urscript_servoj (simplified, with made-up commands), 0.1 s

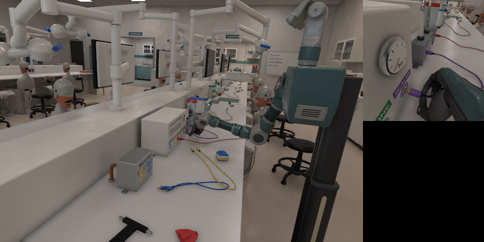R joints 16 13 2 86 -25 -73 99, 602 -368 889, 51 1 -86, 1 -100 0, 0, tips 17 36 107, 19 53 109, 6 44 66, -10 41 59, -21 40 53. Torso joints 816. Base. Camera 275 1011 1385, 26 -93 -27, -96 -29 6
servoj([0.2740, 0.2248, 0.0366, 1.4959, -0.4355, -1.2656, 1.7206])
rq_move(255)
set_thumb([0.017, 0.036, 0.107])
set_index([0.019, 0.053, 0.109])
set_middle([0.006, 0.044, 0.066])
set_ring([-0.010, 0.041, 0.059])
set_little([-0.021, 0.040, 0.053])
set_torso([0.816])
set_base([0.000, 0.000, 0.0000])

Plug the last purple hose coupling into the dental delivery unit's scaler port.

servoj([0.2843, 0.2186, 0.0321, 1.4944, -0.4414, -1.2732, 1.7199])
set_thumb([0.018, 0.039, 0.105])
set_index([0.019, 0.050, 0.106])
set_little([-0.021, 0.040, 0.054])
